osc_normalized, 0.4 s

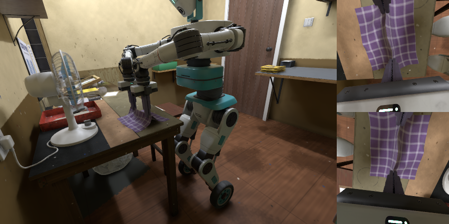R 423 -147 804, -1 0 -100, 100 10 -1, 2. L 405 16 804, -1 1 -100, -99 -12 1, 2. Base. Camera 707 748 1134, -47 -80 -38, -85 53 -6

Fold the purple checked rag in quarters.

[-0.211, -0.030, 0.235, -0.010, 0.053, -0.119, 0.95, -0.124, -0.023, 0.232, -0.012, 0.046, -0.148, 0.95, 0.000, 0.000, 0.000]
